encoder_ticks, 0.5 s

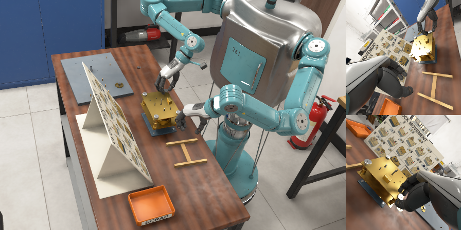R joints 94 37 -103 132 41 -94 110, 432 -136 970, 5 -1 -100, 97 -22 5, 20, tips 15 29 124, 24 65 125, 6 65 126. L joints 65 25 -38 84 71 -87 -26, 559 124 1031, -1 0 -100, -42 91 0, 33, tips 16 -23 124, 21 -71 126, 4 -71 126. Torso joints 329. Base. Camera 1267 646 1892, -55 -48 -68, -73 67 12
3115,2473,876,3546,2515,978,3299,20,15,29,124,24,65,125,6,65,126,2792,2331,1619,2999,2853,1062,1757,33,16,-23,124,21,-71,126,4,-71,126,329,0,0,2048

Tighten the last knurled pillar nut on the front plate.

3204,2669,778,3517,2607,1524,2660,21,15,30,124,24,65,125,6,65,126,2793,2331,1619,2998,2853,1062,1756,34,15,-22,125,21,-71,126,4,-71,126,329,0,0,2048
